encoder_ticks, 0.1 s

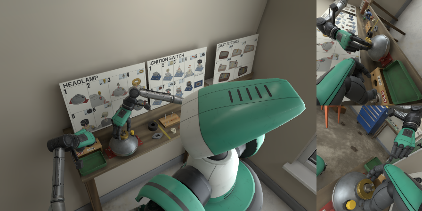R joints 73 30 -61 84 95 -78 -49, 513 -28 109, 1 0 -100, -9 100 0, 57, tips 15 11 124, 24 82 125, 6 83 126, -10 41 64, -21 40 59. L joints 58 50 -44 98 92 -67 -69, 553 159 128, 42 -7 -90, 8 100 -4, 18, tips 15 -24 124, 15 -70 126, 7 -43 74, -10 -40 66, -22 -39 59. Torso joints 254. Base. Camera -73 428 901, 49 -60 -63, -75 -66 5
2881,2389,1349,3002,3128,1158,1493,57,15,11,124,24,82,125,6,83,126,-10,41,64,-21,40,59,2710,2620,1549,3161,3091,1281,1259,18,15,-24,124,15,-70,126,7,-43,74,-10,-40,66,-22,-39,59,254,0,0,2048

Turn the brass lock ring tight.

2879,2378,1349,2983,3139,1146,1457,57,16,11,124,24,82,125,6,83,126,-10,41,65,-21,39,60,2710,2620,1549,3162,3091,1281,1259,18,15,-23,124,15,-70,125,7,-43,73,-10,-40,66,-22,-40,59,254,0,0,2048
